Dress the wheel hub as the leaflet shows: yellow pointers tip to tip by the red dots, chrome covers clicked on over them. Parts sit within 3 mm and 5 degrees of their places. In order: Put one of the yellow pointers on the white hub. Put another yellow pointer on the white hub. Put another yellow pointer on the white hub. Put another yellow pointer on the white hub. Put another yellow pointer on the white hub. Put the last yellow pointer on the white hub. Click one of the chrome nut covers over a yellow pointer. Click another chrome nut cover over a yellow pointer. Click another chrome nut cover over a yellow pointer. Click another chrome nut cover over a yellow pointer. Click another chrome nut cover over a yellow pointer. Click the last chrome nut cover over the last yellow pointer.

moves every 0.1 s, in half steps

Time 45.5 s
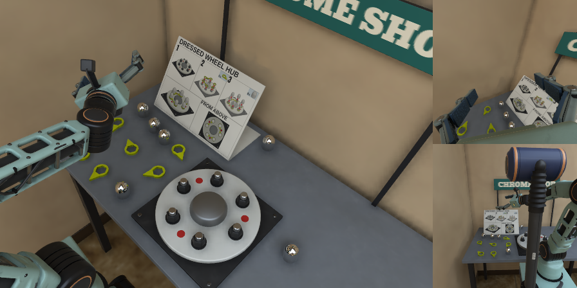C548 R439629431487519597588457520138e406597288

hold
R500496500
R500482500e500482500
R500466500e500464500
R500454500e500456500
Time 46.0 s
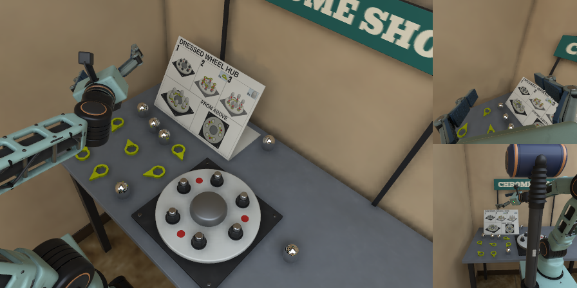C548 R439624431487519597588457520138e406593288

R500448500e499458498
R500450500e499458498
R500458500e500458500
R500460500e500458500
R500464500e501458502
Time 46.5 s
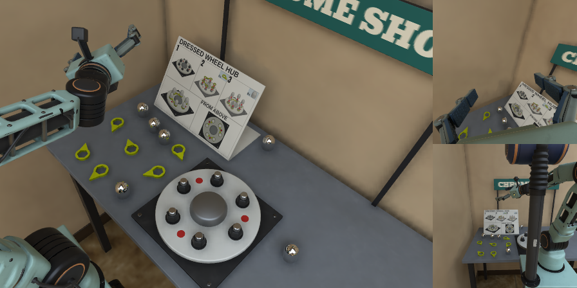C548 R439611431487519597588457520138e406582288

R500476500e501462502
hold
hold
hold
hold
hold
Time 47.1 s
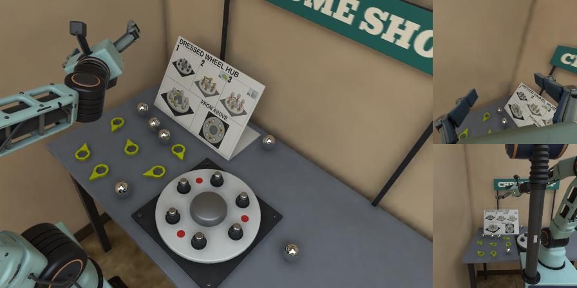C548 R439609431487519597588457520138e406577288

B498500500
B489501500
B475502500
B461503500
B449504500
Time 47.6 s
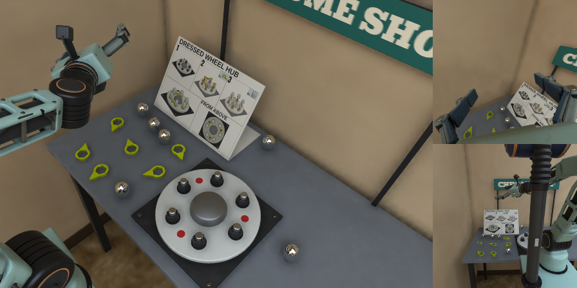C548 R432609425487519597588457520138e399577282

B443504500
B441504500
B444504500
B450504500
B459503500
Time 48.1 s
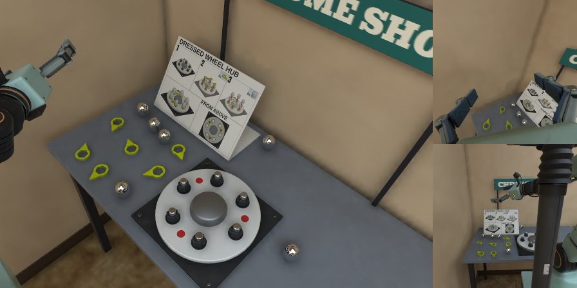C548 R408609405487519597588457520138e376577262

B472502500
B487501500
hold
hold
hold
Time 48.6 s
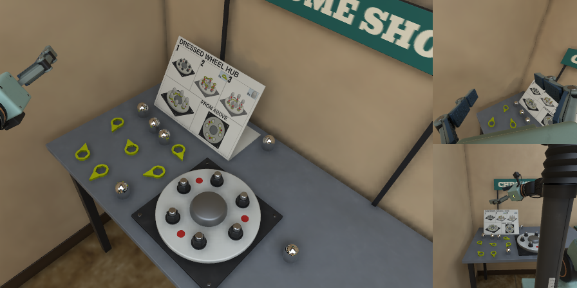C548 R403609401487519597588457520138e370577257

hold
hold
hold
hold
R500502500499500498500
R502506503498498497500
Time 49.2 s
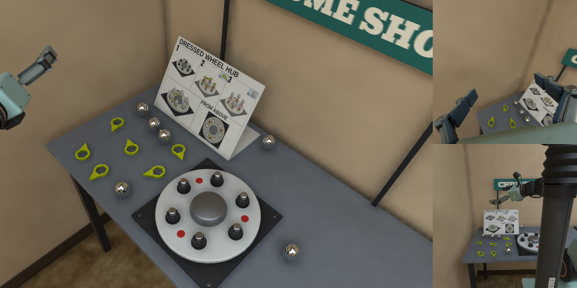C548 R403609400487520597588456520138e370577257

R506510505495498494500
R510516507491498489500
R510520507489496486500e517492512
R515526509487496483500e524490514
R521532511486494478500e523488520
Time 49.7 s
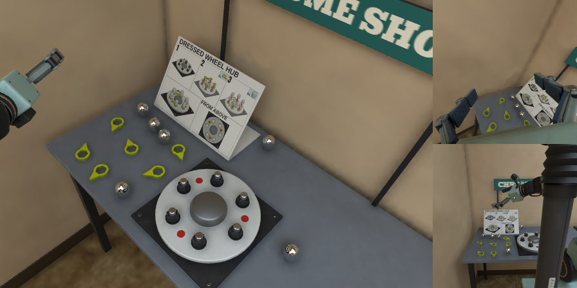C548 R406615403487530594581448528138e373575260

R527534512483494475500e525488526
R534540512481494472500e526488528
R544542511480494470500e528486534
R550552512477494470500e532486538
R557582509469494473500e539486553
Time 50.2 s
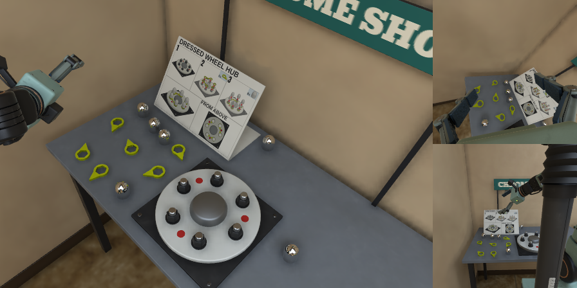C548 R417628406492551586562435544138e381571269

R552634495460498493500e547486570
R526682472453508524500e552488584
R498702451450518546500
R486690445451526551500
R495664464455530537500
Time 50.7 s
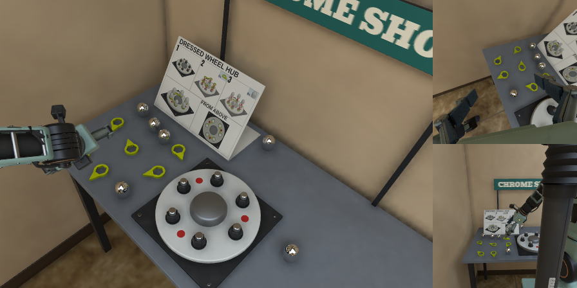C548 R421676396481579558581480555138e395569292

R516632501465532517500
R535606539478530501500e560524590
R542588564490528493500e563530585
R541572577498528491500e561536576
R530562585504526492500e559540573
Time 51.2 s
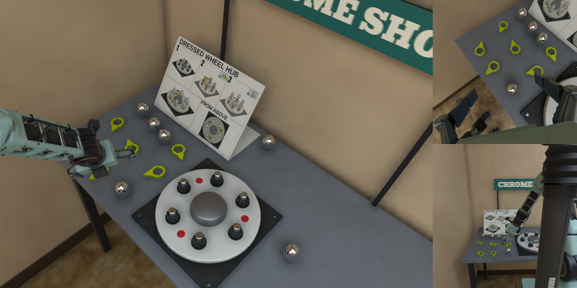C548 R429703410494587549593487534138e412576317

R523554588509526495500e559544566
R516542589514526499500e557546557
R510534588518526504500e557550547
R505526585522524506500e556550540
R501518577522524506500e554550534
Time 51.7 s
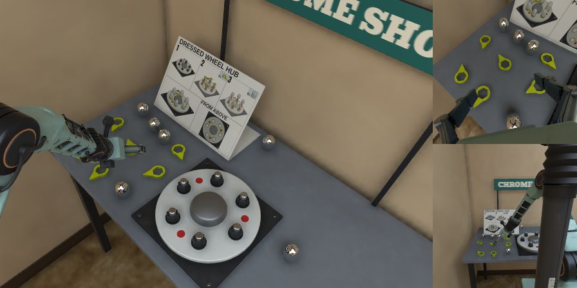C548 R432714433504580560599488509138e426589333

R501508573522522509500e549546528
R500506563520520510500e544544521
R500500556520518510500e541540517
R500498546517514509500e534534512
R502496536515512506500
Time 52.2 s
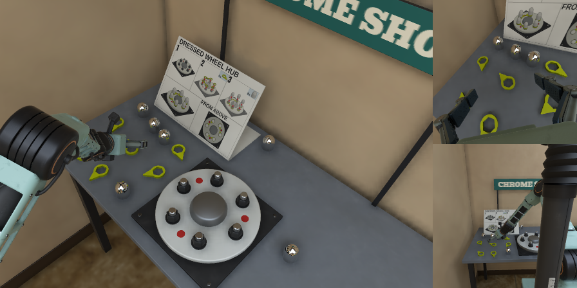C548 R432716447509570571600497491138e436600340

R502496526512510506500
R502496516508506504500
hold
R500500503
hold
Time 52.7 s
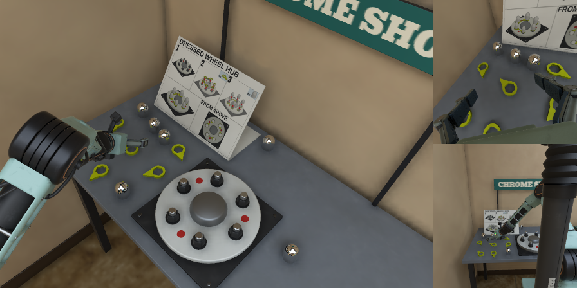C548 R432715450510567574599500487138e439604341

hold
hold
R501510502500498500460
R502520503500498500460
R504526505500498500460
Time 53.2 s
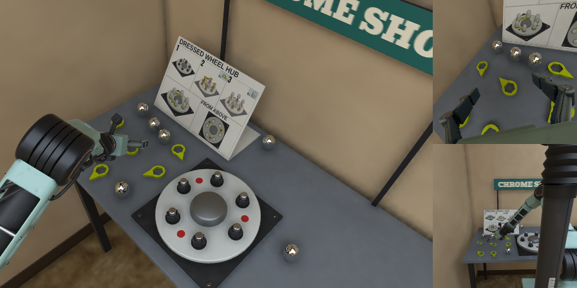C548 R432718451509567574599500488124e441606341

R504526505500498500460
R505528504500498500460
R505528504500498500464
R504526505500498500500
R502526506500498500500
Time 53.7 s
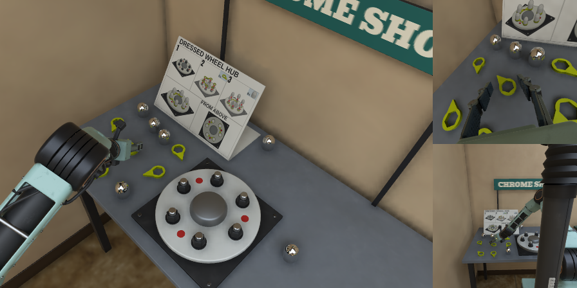C548 R433725452508567574599500490068e445613344

R503528508500498500500
R503528508
R502520506
R501512504
hold
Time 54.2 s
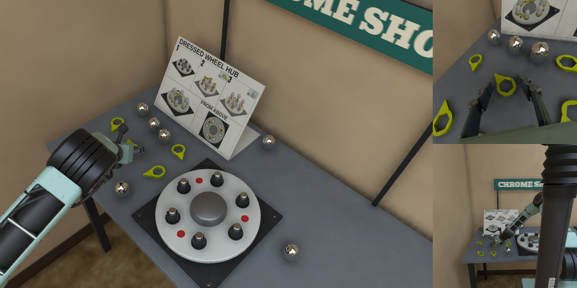C548 R434731454507567574600500491068e447618346

hold
R500500500500500500460
R500500500500500500460
R500500500500500500460
R500500500500500500460
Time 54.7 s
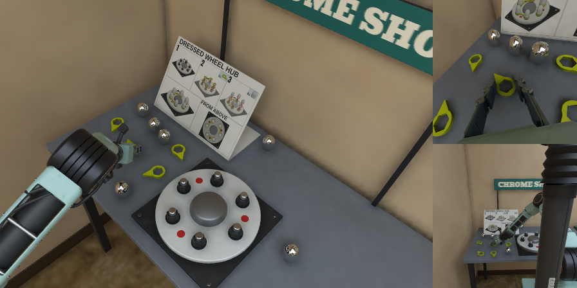C548 R434731454507567574600500491045e447619346

R500500500500500500460
R500500500500500500490
R500500500500500500490
R500500500500500500490
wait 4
R500486490
R500468477
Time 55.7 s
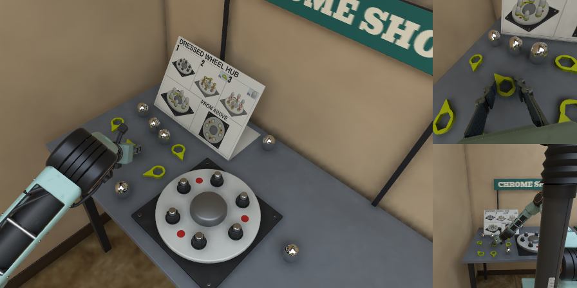C548 R434729453507567574600500490044e447618345

R509448460500502500500
R518438445500504500500e492432448
R534436433500508500500
R548442428500510500500
R559452426498512501500
